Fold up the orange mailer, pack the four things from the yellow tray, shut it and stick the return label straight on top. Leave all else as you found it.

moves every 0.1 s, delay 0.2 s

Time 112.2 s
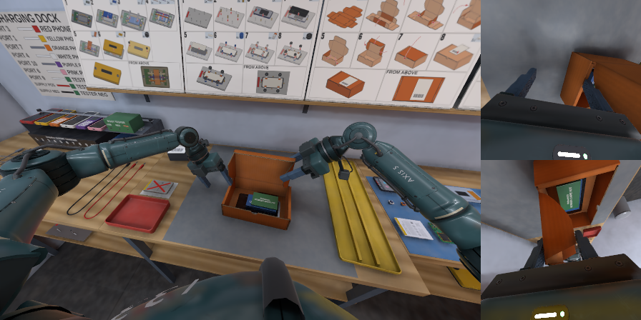C540 R532588342437576513475496403063e606571276 L481615351541591491588458477091e402557307

R459485481472494478497
R466496479479494484500e455472528
R472505481485495491485e472481515
R483513485494497497500
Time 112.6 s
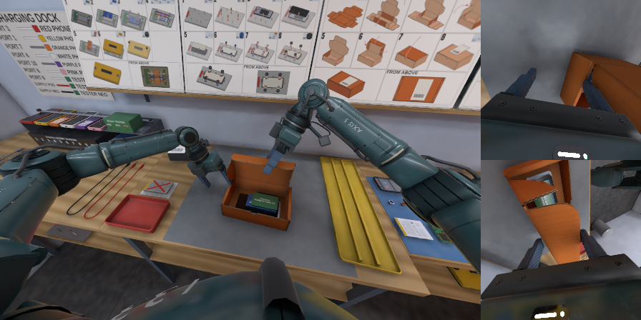C540 R517580336463590476476466409069e585555295 L481615350541591490588458477091e402557307

R488520485500498500500
R491519490501499502500
R492516496
R492513500497499503500
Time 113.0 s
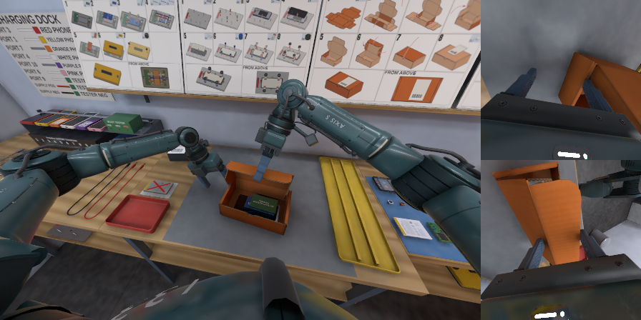C540 R514582331469592475475467409069e584553297 L480615351540591491588459478091e402557308

hold
R493512501496499504506
R494509502495502504500
R495506502495505504500 L499511501500501504500
